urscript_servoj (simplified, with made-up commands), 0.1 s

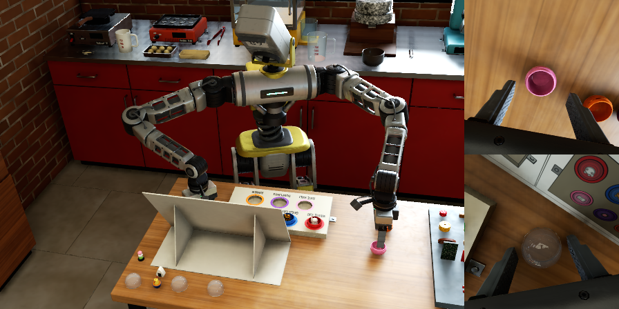R joints 67 75 -93 122 -109 72 25, 329 -307 856, 0 0 -100, 42 -91 0, 66. L joints 90 28 -108 56 -80 75 -78, 579 238 908, 0 0 -100, -97 26 0, 68. Torso joints 442. Base. Camera 1750 -257 2034, -83 4 -55, 9 99 -7
right: servoj([1.1728, 1.3073, -1.6171, 2.1251, -1.8944, 1.2619, 0.4374])
right: rq_move(101)
left: servoj([1.5664, 0.4883, -1.8888, 0.9756, -1.3884, 1.3087, -1.3678])
left: rq_move(96)
set_torso([0.442])
set_base([0.000, 0.000, 0.0000])

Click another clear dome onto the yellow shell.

right: servoj([1.1739, 1.3083, -1.6161, 2.1260, -1.8932, 1.2631, 0.4372])
right: rq_move(162)
set_base([0.000, 0.000, 0.0001])
